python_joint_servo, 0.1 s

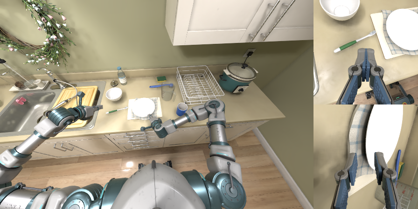R joints 92 24 -115 126 -162 74 13, 472 11 962, 76 29 -59, 55 22 81, 27. L joints 100 86 -86 128 -99 54 32, 481 322 1133, 68 -30 -67, -30 -95 12, 0. Torso joints 388. Base. Head -5 54. Camera 74 -3 1682, 58 -5 -81, -9 -100 0
right.servo_j([1.613, 0.416, -2.009, 2.203, -2.825, 1.283, 0.229])
right.gripper.move(0.027)
left.servo_j([1.742, 1.504, -1.503, 2.230, -1.727, 0.939, 0.559])
left.gripper.move(0.000)
torso.move(0.388)
base.move(0.000, 0.000, 0.000)
head.move(-0.089, 0.942)

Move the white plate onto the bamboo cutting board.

right.servo_j([1.589, 0.381, -2.006, 2.131, -2.830, 1.254, 0.221])
